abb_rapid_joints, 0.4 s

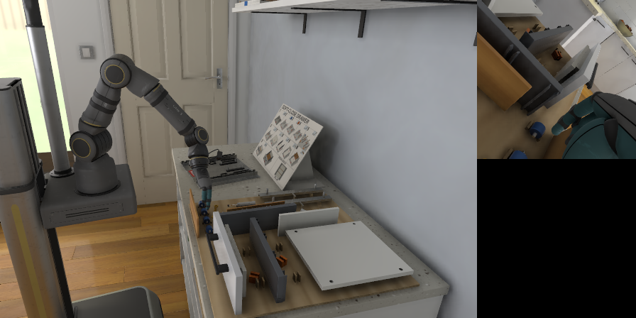R joints 33 20 16 121 -60 50 124, 385 -212 86, 0 0 -100, -13 -99 0, 25, tips 13 14 104, 13 66 105, 5 37 63. Torso joints 495. Base. Camera 123 -1144 627, 34 86 -37, 93 -36 2
MoveAbsJ [33.2,20.2,16.5,121.0,-59.8,50.5,123.6], vmax, fine, tool0;
g_MoveTo 25.1;
Set_thumb [12.9,13.6,104.4];
Set_index [13.0,65.8,105.2];
Set_middle [5.3,36.9,62.7];
Set_torso [495.4];
Set_base [0.0,0.0,0.0];

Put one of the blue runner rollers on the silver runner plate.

MoveAbsJ [32.1,23.6,15.2,121.3,-63.2,48.6,127.9], vmax, fine, tool0;
g_MoveTo 25.5;
Set_thumb [12.8,13.9,104.6];
Set_index [13.0,66.0,105.2];
Set_middle [5.3,36.9,62.8];
